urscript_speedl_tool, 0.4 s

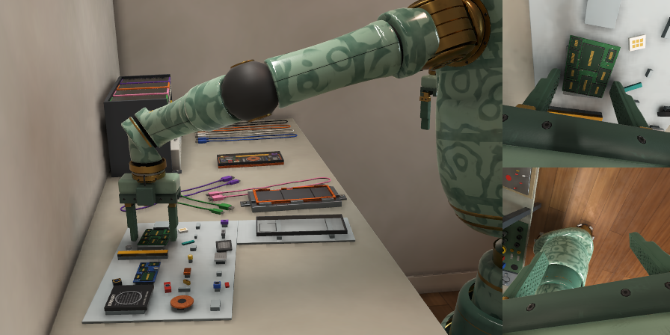R 473 395 1565, 1 100 -1, 76 0 65, 110. L -209 499 1129, 0 100 0, 100 0 -8, 68. Base. Camera 1285, -1 31 95, 100 3 0

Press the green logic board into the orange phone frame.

speedl(in_tool([0.000, 0.000, 0.000, 0.00, 0.00, 0.00]), a=5) # right
rq_move(0) # right
speedl(in_tool([0.000, 0.001, 0.005, 0.00, 0.00, 0.00]), a=5) # left
rq_move(98) # left
set_base([0.000, 0.000, 0.000])
